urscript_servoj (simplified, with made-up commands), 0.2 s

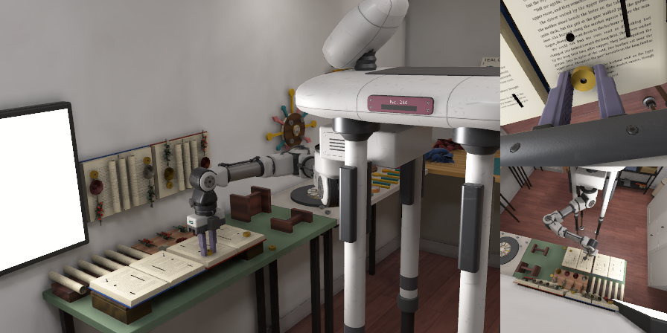R joints 44 87 -90 122 87 -92 -97, 632 118 85, 0 0 -100, -10 -100 0, 25. Torso joints 553. Base. Camera -456 1153 723, 64 -73 -25, -76 -65 -5
servoj([0.7748, 1.5166, -1.5699, 2.1341, 1.5248, -1.5990, -1.6860])
rq_move(198)
set_torso([0.553])
set_base([0.000, 0.000, 0.0000])

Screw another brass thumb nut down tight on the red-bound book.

servoj([0.7748, 1.4962, -1.5622, 2.1342, 1.5111, -1.6166, -1.1644])
rq_move(208)
set_torso([0.555])
set_base([0.000, 0.000, 0.0001])
